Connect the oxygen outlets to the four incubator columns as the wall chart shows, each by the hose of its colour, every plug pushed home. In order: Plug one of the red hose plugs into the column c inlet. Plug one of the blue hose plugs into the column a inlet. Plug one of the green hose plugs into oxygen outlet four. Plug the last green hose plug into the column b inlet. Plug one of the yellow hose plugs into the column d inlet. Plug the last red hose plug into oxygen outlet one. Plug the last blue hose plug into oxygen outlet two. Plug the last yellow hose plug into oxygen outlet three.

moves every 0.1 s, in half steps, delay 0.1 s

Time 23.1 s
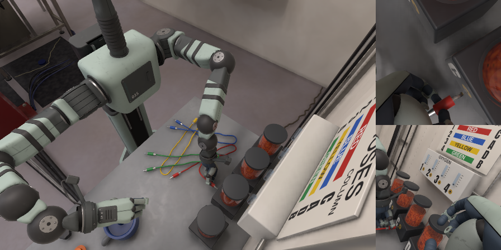C557 R461644286533585541594467491014t514521590i515558591m506537562r491534556e367627305 L514708315481554418465418454003t515473590i515452591m506462553r492464547e524627399

L507498496
L507498496
L506500498
L506500498
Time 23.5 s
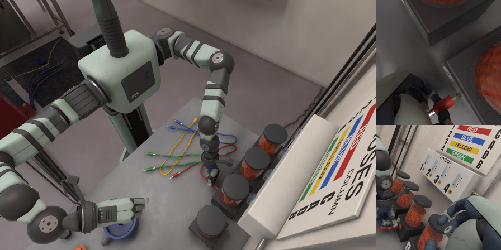C557 R461644286533585541594467491014t514521590i515558591m506537562r491534556e367627305 L516708314481554418465418454003t515473590i515452591m506462553r492464547e524627399

L504500499
Lt503492497
L503498500t503490496i502509495
Lt503489495i502511494
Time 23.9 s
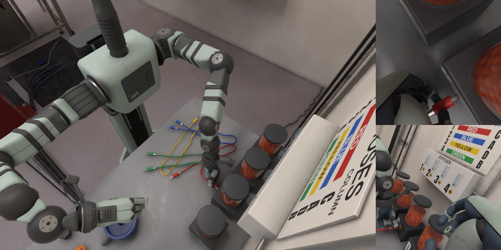C557 R461644286533585541594467491014t514521590i515558591m506537562r491534556e367627305 L516708313481554418465418454003t514473590i515452591m506462553r492464547e524627398

Lt503487494i502512493
Lt503486493i501514491
Lt503485492i500515490
L505496496
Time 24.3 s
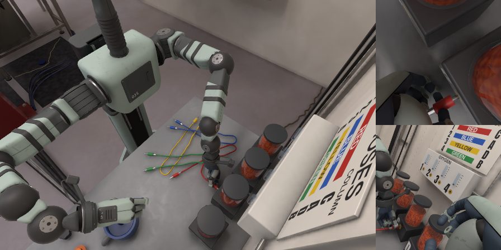C557 R461644286533585541594467491014t514521590i515558591m506537562r491534556e367627305 L516708313481554418465418454002t515472589i517452591m506462553r492464547e524627398

L509496492t503484492
L512496492
L513496491
L516496488
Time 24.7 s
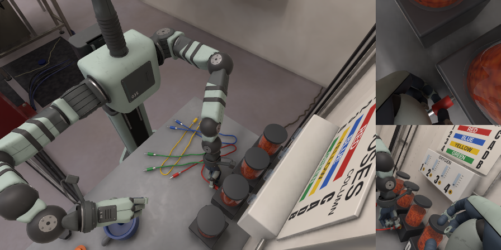C557 R460644286533585541594467491014t514521590i515558591m506537562r491534556e367627305 L517708312480554418465418454002t514472589i515452591m506462553r492464547e523628397

L516496488
L515498490
L512498492
hold
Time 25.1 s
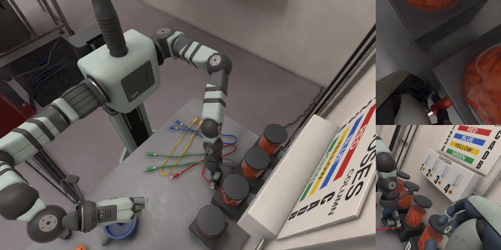C557 R460644286533585541594467492014t514521590i515558591m506537562r491534556e367627305 L518708311480554418465418454002t514472589i515452591m506462553r492464547e522628397

L510498494500498500500
hold
hold
L507498496t503492497i502508496
L504498499t501500500i500501500
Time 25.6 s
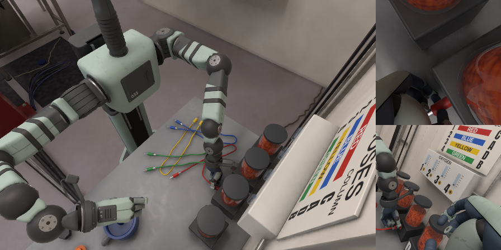C557 R460644286533585541594467492014t514521590i515558591m506537562r491534556e367627305 L518708311481554418466418454002t513472589i516452591m506462553r492464547e522628397

L501498502t500501500i499500500
L500498503i499500500
Lt500501500i500500499
L498496504i500499499
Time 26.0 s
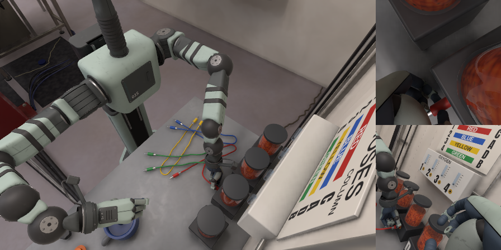C557 R461645285533585541594468491014t514521590i515558591m506537562r491534556e367627305 L518708311481554418466418454005t513473589i515450591m506462553r492464547e523628397

L500496506t500505501i500495499
L498496507t500508501i499492500m500501504r500501504
L499492511t501505501m500500505r500502505
L500488518t501501500m500500505r500502506
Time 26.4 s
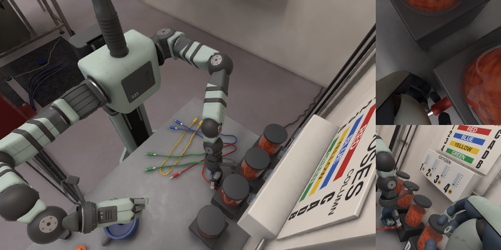C557 R461644286533585541594467491014t514521590i515558591m506537562r491534556e367627305 L518707312481554418466418454014t513479590i515444591m506463555r492465549e523627398

L501480528i500499501m500500505r500501505
L502474536t500499500m500501504
L502468536m500501504r500500502
L502470533e518486527
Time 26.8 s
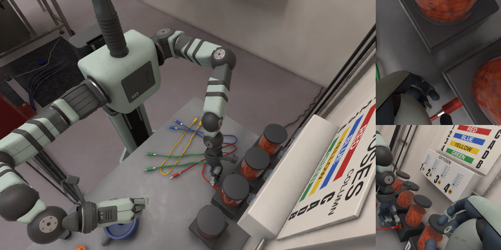C557 R461644286533585541594467491014t514521590i515558591m506537562r491534556e367627305 L519703317481554418466418454014t514479590i514442592m506463561r492466555e527623403

L502480520
R500500503
hold
hold
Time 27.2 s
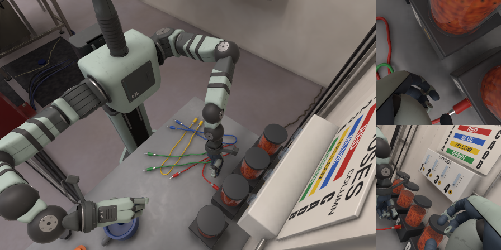C557 R461644286533585541594467491014t514521590i515558591m506537562r491534556e367627305 L519700320481554418466418454014t514479590i514442592m506464563r492466555e528622406

R502504514500496500500 L496494511502506496500
R507512529500492503500 L494486521505516493500
R511528552500482506500 L493474538511528488500
R516540573498474507500 L495464552515540481500
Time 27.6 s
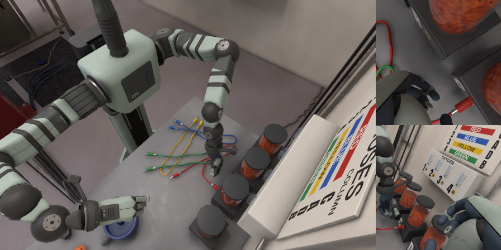C557 R462647289530585542595469495014t514521590i515558591m506537562r491534556e367627305 L518698323477557421460421454014t514479590i514442592m506464563r492466555e528618407

R522550592498466507500 L501454565517552474500
R524556604499462508500 L510448571516558470500
R527558609498460510500 L520446578515560468500
R527558609497460508500e551492482 L527446580512560465500
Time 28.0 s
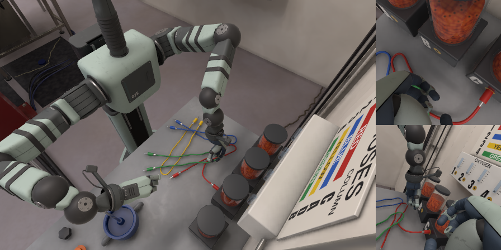C557 R466658308513587547595475520014t514521590i515558591m506537562r491534556e372626302 L519689337463572441430437468014t514479590i514442592m506464563r492466555e528605417

R527558609497460508500e558494478 L537444582507560465500
R524560609497462508500 L543444585504560465500
R524558609495462507500 L548442588499562466500
R524558609495462507500 L551442588494562466500
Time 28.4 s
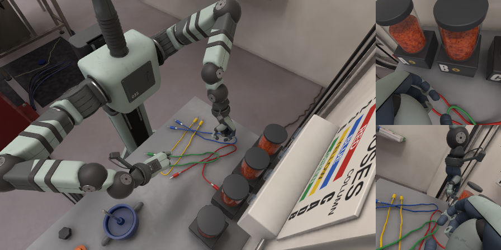C557 R471671331494589546586482547014t514521590i515558591m506537562r491534556e387624298 L527677354462584461409459502014t514479590i514442592m506464563r492466555e529595437

R526560608494462508500 L555442587489560467500
R526562608492460507500 L555444587487562467500
R526564608492458507500e631506507 L555446584484562469500e510564657
R524564606492458507500 L557446580479562470500
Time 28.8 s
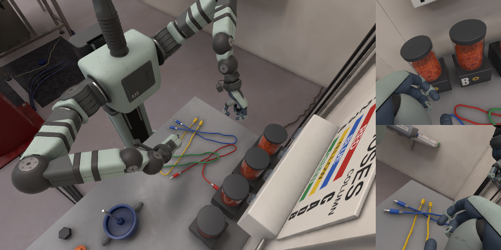C557 R476684354477590537569489571014t514521590i515558591m506537562r491534556e412622298 L539665373468590470412484545014t514479590i514442592m506464563r492466555e531601470

R524568604491454505500 L556448576475562474500
R522570598490452504500 L554450570473564476500
R517570586490456504500 L550454566472564480500
R511564567491464502500 L546456558471560483500e495564537
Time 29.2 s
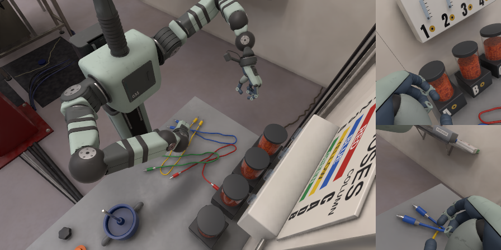C557 R482699375463590520542497591014t514521590i515558591m506537562r491534556e442625309 L552655389471590466440510579014t514479590i514442592m506464563r492466555e529620492

R506548543496476501500 L538456549473554487500
R501530523497488500500 L533462540477546489500
R498514510 L522468528483532493500
R497504503500498500500 L512478519492520497500
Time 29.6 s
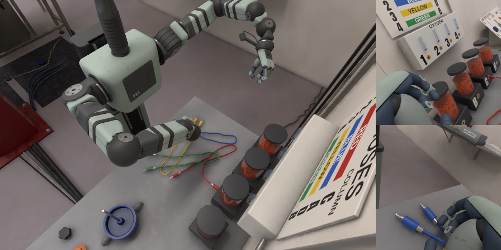C557 R483708383459591511527501596014t514521590i515558591m506537562r491534556e451628316 L561647399466586461474531592014t514479590i514442592m506464563r492466555e529625494

L504488510
R497498500
L497498500500500500500
hold
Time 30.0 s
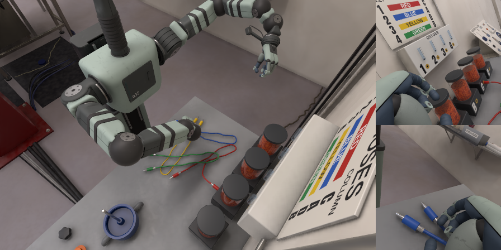C557 R483709383459590511526500596014t514521590i515558591m506537562r491534556e452628317 L562645401464585462479533592014t514479590i514442592m506464563r492466555e529624493

hold
hold
R496498498 L496500498
R495498497 L495500497
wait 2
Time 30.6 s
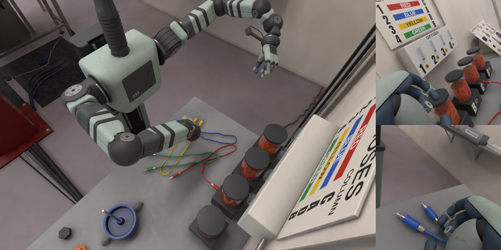C557 R483708383459590511526500596014t514521590i515558591m506537562r491534556e451628316 L562645401464585462479533592014t514479590i514442592m506464563r492466555e529624493

R497500500
hold
R496500501
R491502502
R486508505
R478514511502498499500
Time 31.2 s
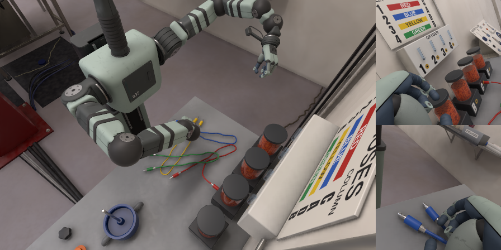C557 R482709383459590511526500596014t514521590i515558591m506537562r491534556e451629316 L562645401464585462479533592014t514479590i514442592m506464563r492466555e529624493

R472520514
R472524514499498498500
R477524510499498498500
R483520507
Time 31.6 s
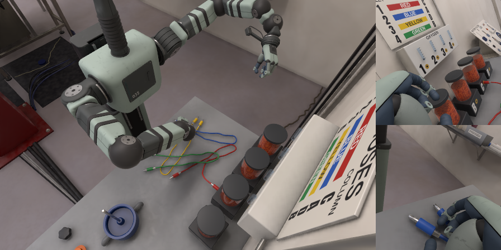C557 R477714386459591510525500597014t514521590i515558591m506537562r491534556e451631316 L562645401464585462479533592014t514479590i514442592m506464563r492466555e529624493

R487516503
R491510502
hold
R494504500
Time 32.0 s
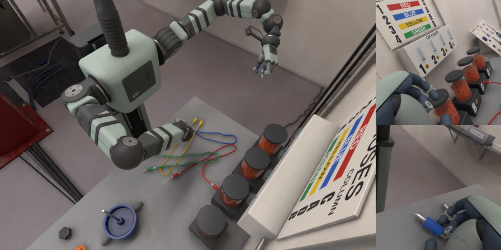C557 R476716387460591510525500597014t514521590i515558591m506537562r491534556e451633316 L562645401464585462479533592014t514479590i514442592m506464563r492466555e529624493

hold
Ri499500501
hold
Rt500501501i499499501
Rt500505501i500496501
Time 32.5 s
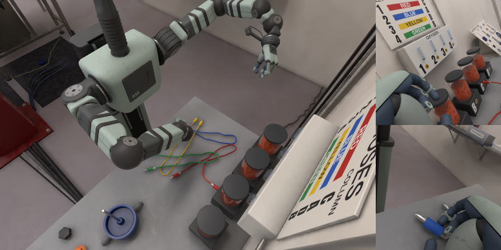C557 R476716387460591510525500597014t514521590i514558591m506537562r491534556e451633316 L562645401464585462479533592014t514479590i514442592m506464563r492466555e529624493

R496502498i500495500
Rt500504500i500495500
R496502501i501495500
Ri501495500
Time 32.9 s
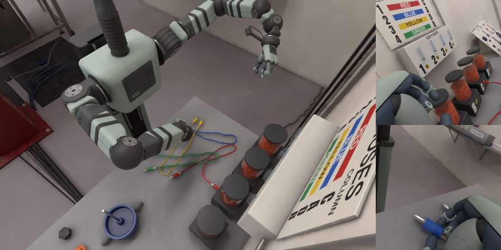C557 R476716386460591510525500597006t515526590i515552591m506537562r491534556e451633316 L562645401464585462479533592014t514479590i514442592m506464563r492466555e529624493

Rt500502500i500501500
Rt500499500i499500500
Rt500505498i501493497m500500499r500500499
Rt501511494i503487493m500500497r500500497
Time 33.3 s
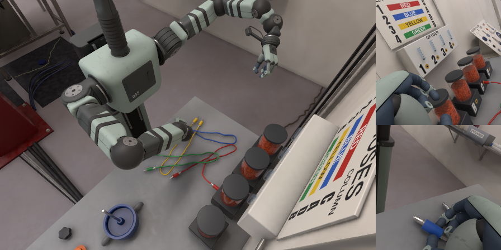C557 R475716387460591510525500597005t515526590i515550591m506537562r491534555e451633316 L562645401464585462479533592014t514479590i514442592m506464563r492466555e529624493

Rt502516492i504484490
Rt502516492i502485491m500500497r500500498
R497498500t501512495i499489494m500500497r500500498
R497496500t501507498i501493498r500500498
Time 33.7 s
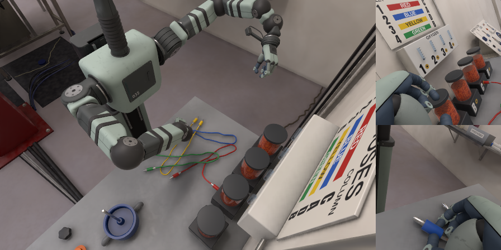C557 R475717387459591510525500597002t515528589i516548591m506537558r491534552e451633316 L562645401464585462479533592014t514479590i514442592m506464563r492466555e529624493

R497492500m500500497r500500498
R497486500i499492496r500500498e496500495
R497478500t501508497m500500498r500500498
R497474500m500500498r500501498
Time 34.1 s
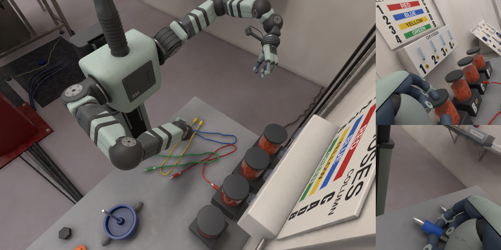C557 R475714387459591510525500597003t515527590i515548592m506537555r491534550e450632315 L562645401464585462479533592014t514479590i514442592m506464563r492466555e529624493

R497472500
R497482500
R497492500m500501499r500501498
hold
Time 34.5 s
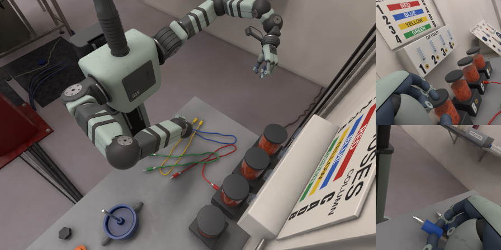C557 R475710387459591510525500597003t515527590i515548592m506537554r491535548e450629314 L562645401464585462479533592014t514479590i514442592m506464563r492466555e529624493

hold
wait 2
R500496500500506500500
R503494497500516500500
R507488496500532500500
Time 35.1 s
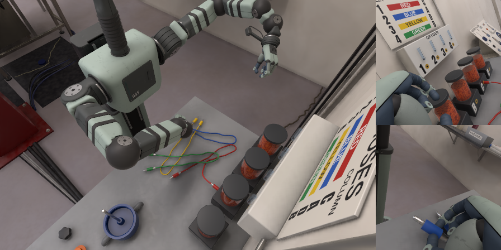C557 R476710387459591511528500596003t515527590i515548592m506538553r491536547e448630313 L562645401464585462479533592014t514479590i514442592m506464563r492466555e529624493

R512484495502548499500
R517482495502560499500
R523482496500568500500
R530484495500570500500e459516472
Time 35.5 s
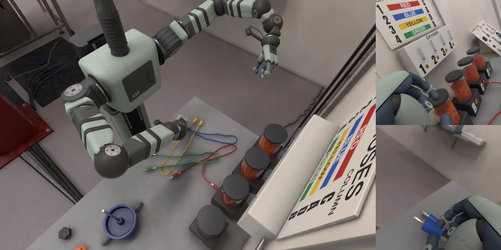C557 R480707386466591526561500579003t515527590i515548592m506538553r491536547e439631306 L562645400464585462479533592014t514479590i514442592m506464563r492466555e529624493

R532486494500570500500
R536488492500570500500
R542488493500572500500
R544490493500570500500
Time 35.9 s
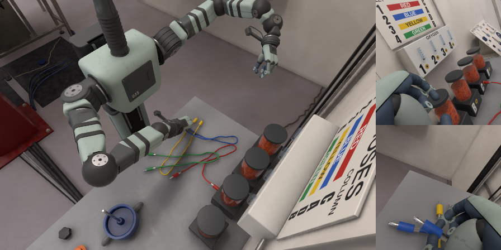C557 R488704385483591539592501539003t515527590i515548592m506538553r491536547e435632304 L562645401464585462479533592014t514479590i514442592m506464563r492466555e529624493

R547490493500570503500t501509496i502490495e537486524
R552492492501570510500t501508497i502491496e556478539
R554494492503568516500t501509496i502490495
R556494491506566522500t501511495i502489494
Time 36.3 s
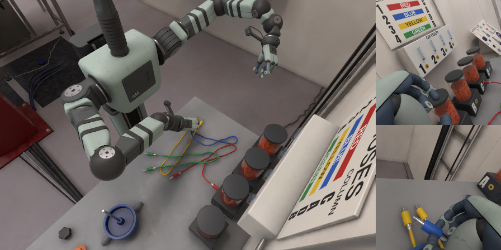C557 R499702383499590543599507489003t515527590i516548592m506538553r491536547e446628312 L562645401464585462479533592014t514479590i514442592m506464563r492466555e529624493

R556496491508564527500t501513494i502487492
R556496491512564529500t502514493i503486491
R556498491515564527500i503487492e544498550
R556498488518564524500t502511495i502489494m500500499r500501500e537510542
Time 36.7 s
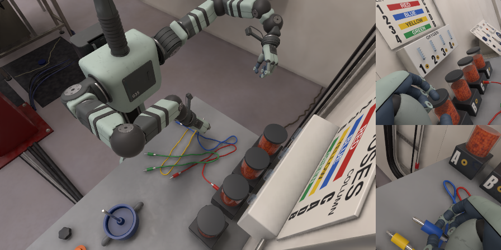C557 R512702382503587549580527447003t514528590i515548592m506538553r491536547e457623324 L562645401464585462479533592014t514479590i514442592m506464563r492466555e529624493

R555500487521564524500t502513494i503488493e533518538
R555502487524564521500t502514493i503486491
R556502488524562519500t502516492i502485490
R555502487526562514500t503517491i504484489
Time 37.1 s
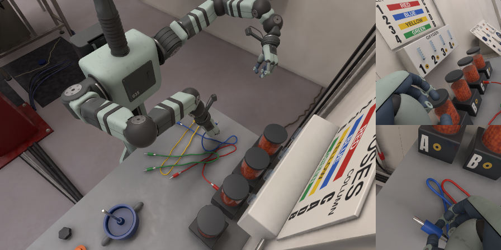C557 R525702379515580559543549424003t515528590i515548592m506538552r491537547e463627331 L562645401464585462479533592014t514479590i514442592m506464563r492466555e529624493

R552502486528562510500
R549506486529564506500t502517491
R548506488532564504500
R545508487533564501500
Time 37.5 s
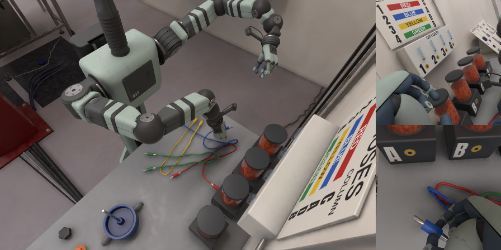C557 R537703377537569562502567425002t515528590i515548592m506538552r491537547e466632334 L562645401464585462479533592014t514479590i514442592m506464563r492466555e529624493

R543508486533562498500
R543510486532562494500
R545512484529562491500
R546516483528558489500t502515492i503485490
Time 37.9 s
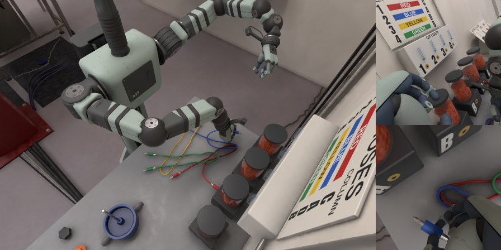C557 R548705373566553553474582449002t514528590i515548592m506538552r491537547e467640336 L562645401464585462479533592014t514479590i514442592m506464563r492466555e529624493

R544516480522548489500t503517491i504484489
R534514484516534491500t502515492i503485490
R522508489510522494500t502514493i503486491
R508504493t502509496i502491494
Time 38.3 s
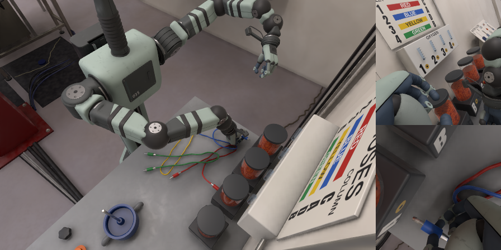C557 R557708369583542536467590471002t515528590i515548592m506538552r491537547e468646338 L562645401464585462479533592014t514479590i514442592m506464563r492466555e529624493

R500500497t501508497i501492495
hold
hold
hold
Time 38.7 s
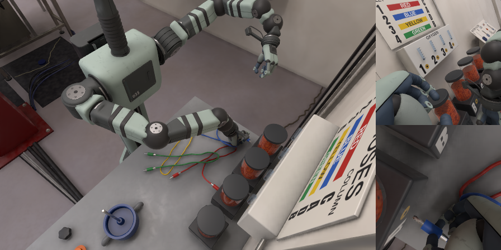C557 R558708369584541534467590473003t515527590i515548592m506538552r491537547e468646338 L562645401464585462479533592014t514479590i514442592m506464563r492466555e529624493

hold
hold
R499496498
R502496496
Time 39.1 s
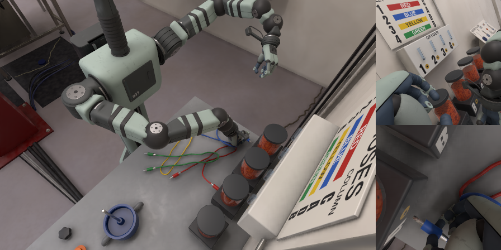C557 R558708368584541534467590473003t515527591i515548592m506538552r491537547e468646338 L562645401464585462479533592014t514479590i514442592m506464563r492466555e529624493

R503496495
R503496495
R502496493
R502496493500502500500
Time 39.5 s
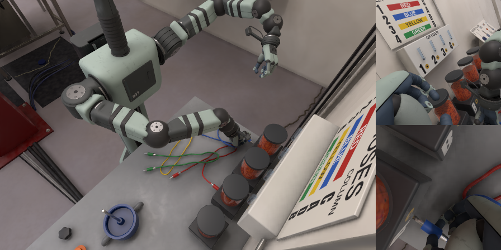C557 R560708367584541535467590473003t515527591i515548592m506538552r491537547e468646339 L562645401464585462479533592014t514479590i514442592m506464563r492466555e529624493

R505498493
R505498493
R501498492
R499498493
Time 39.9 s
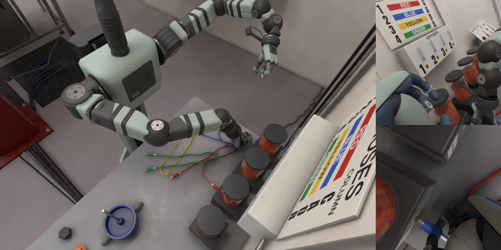C557 R561708366584541534467590473003t515527591i515548592m506538552r491537547e469646340 L562645401464585462479533592014t514479590i514442592m506464563r492466555e529624493

R499498493
R499498493t501510496i502490495
Rt502511495i502489494
Rt503513493i503487492
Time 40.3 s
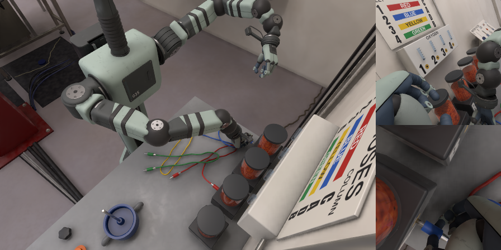C557 R561708365584541534467590473003t514528590i516548592m506538552r491537547e469646340 L562645401464585462479533592014t514479590i514442592m506464563r492466555e529624493

Rt503515492i502485491
Rt502516491i501484490
Rt503517491i503484490
Rt503517490i503483489
hold
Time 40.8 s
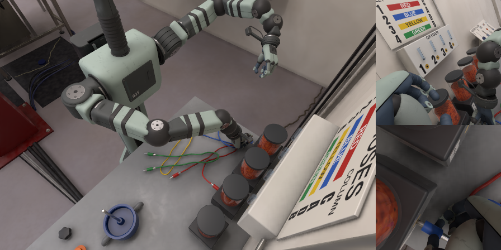C557 R561708365584541534467590473002t514528590i516548592m506538552r491537547e469646340 L562645401464585462479533592014t514479590i514442592m506464563r492466555e529624493

hold
R502498496500506500500
R506496492500514500500
R509496489500518500500
R509496489500516500500
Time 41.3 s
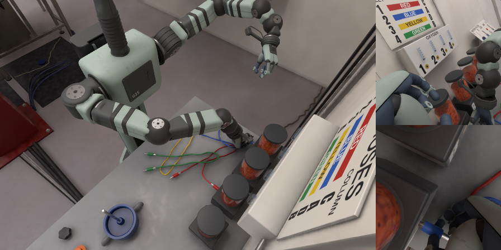C557 R562708364587542528464590476002t513528590i516548592m506538552r491537547e470645342 L562645401464585462479533592014t514479590i514442592m506464563r492466555e529624493

R511496485500512500500
R514496482
R514496482
hold
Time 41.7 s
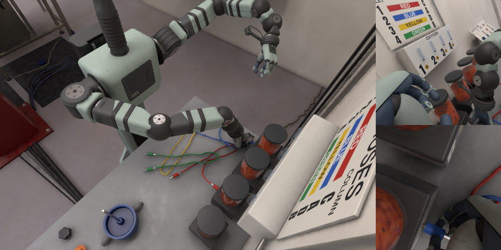C557 R563707363587542524463590478002t512529589i516548592m506538552r491537547e471645345 L561645401464585462479533592014t514479590i514442592m506464563r492466555e529624493

R508498491
hold
hold
hold
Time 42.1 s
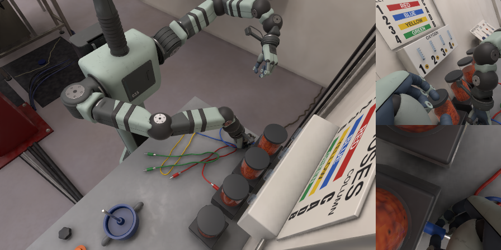C557 R564707363588542524463590478002t512529589i516548592m506538552r491537546e471645345 L562645401464585462479533592014t514479590i514442592m506464563r492466555e529624493

R502498493t505516492
R499498496t504512495i502487492m500499502r500499502
R497498497t503502499i500498497m500499505r500498505
R496498498t503494502i499507499m500498507r500496506
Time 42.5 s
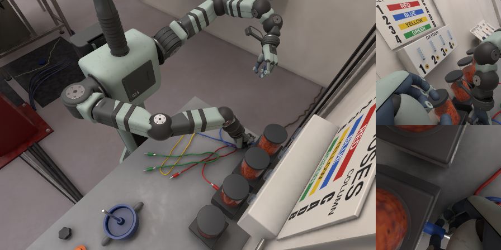C557 R564707363588542523463590478002t512529589i516549592m506537554r492536548e471645345 L562645401464585462479533592014t514479590i514442592m506464563r492466555e529624493

Rt502492503i498509500m500499507r500498506
R496498498t501492503i498509500m500500505r500500506
R494498500t500496500i499505500m500500502r500501506
R493496501t500499499i500501500m500501502r500501505
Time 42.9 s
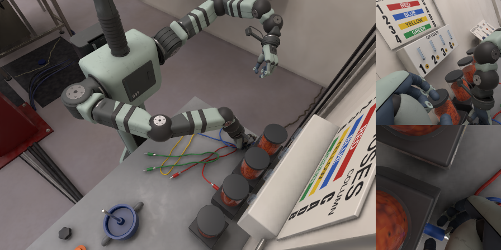C557 R563707362588542523463590478015t514520592i514559591m506536561r492533555e470645344 L562645400464585462479533592014t514479590i514442592m506464563r492466555e529624493

R487494501r500501504
R482492500
R470484497
R461476495499500498500r500500499e480502459
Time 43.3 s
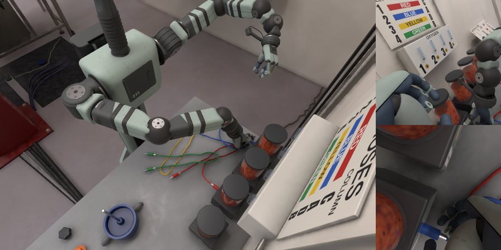C557 R560706362588542523463590478014t514521591i514558591m506537562r492534559e468644339 L562645401464585462479533592014t514479590i514442592m506464563r492466555e529624493

R461472495r500499497e480502462
R466474495e485494471
R479484497
R492492499
